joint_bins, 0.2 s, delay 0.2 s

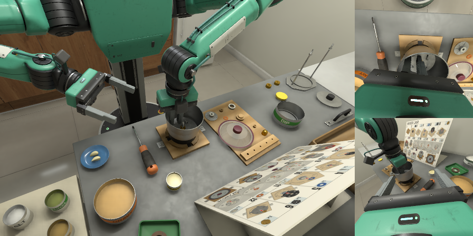R joints 127 72 -136 139 2 -13 -89, 507 -168 183, 63 73 -26, 76 -65 0, 110. L joints 113 13 -114 98 111 -69 68, 539 -18 75, 0 0 -100, 14 99 0, 15. Torso joints 541. Base. Camera 906 -230 550, -58 35 -74, 46 89 6

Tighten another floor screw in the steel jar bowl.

127 128 128 128 128 128 128 255 136 123 118 128 138 137 209 34 128 128 128 128
